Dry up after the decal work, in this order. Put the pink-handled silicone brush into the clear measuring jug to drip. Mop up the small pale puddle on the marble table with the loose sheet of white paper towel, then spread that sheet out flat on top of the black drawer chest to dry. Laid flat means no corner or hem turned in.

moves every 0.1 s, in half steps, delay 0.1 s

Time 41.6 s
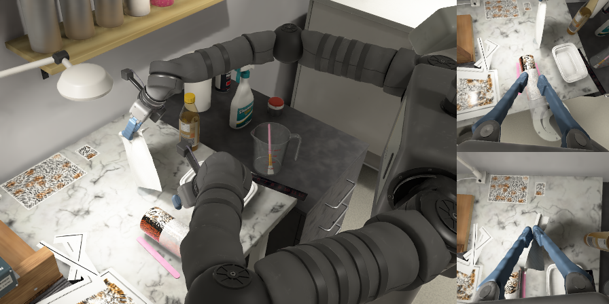C541 R442702496455587521542500591001e547636516 L486693428468579553586500552022e506615314

hold
hold
hold
hold
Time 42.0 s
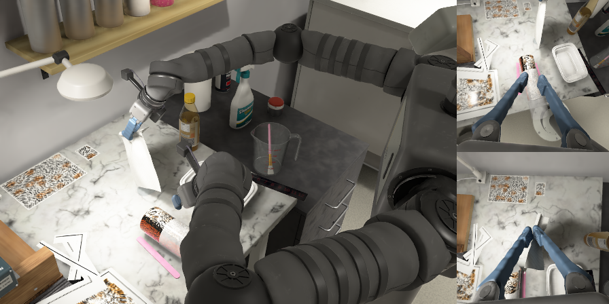C541 R442702496455587521542500591001e547636516 L486693428468579553586500552022e506615314

hold
hold
hold
hold
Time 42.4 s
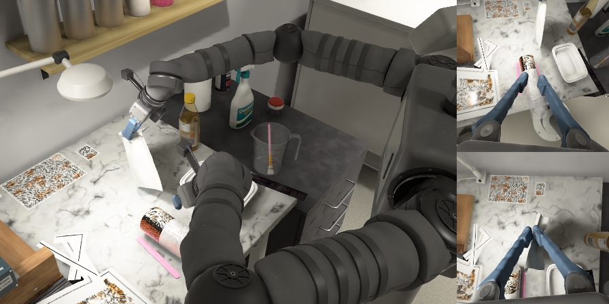C541 R442702496455587521542500591001e547636516 L486693428468579553586500552022e506615314

hold
hold
hold
hold
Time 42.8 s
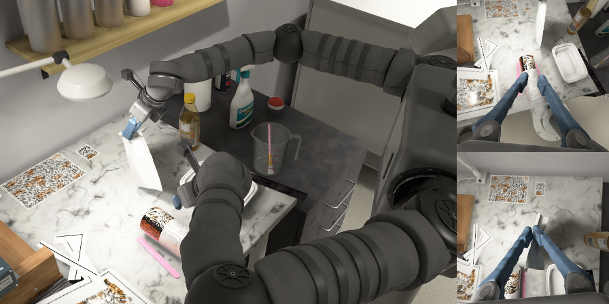C541 R442702496455587521542500591001e547636516 L486693428468579553586500552022e506615314

hold
hold
hold
hold
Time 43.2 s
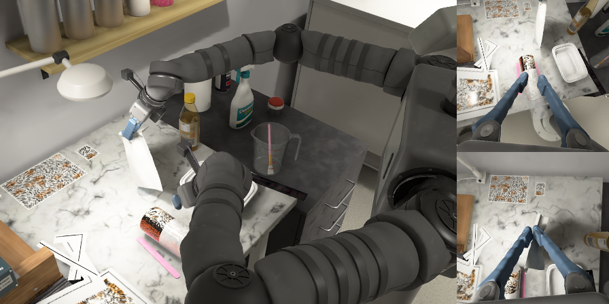C541 R442702496455587521542500591001e547636516 L486693428468579553586500552022e506615314

R501500498501498503500
R500498496503494504500
R501496489503490508500
R500494487504486511500
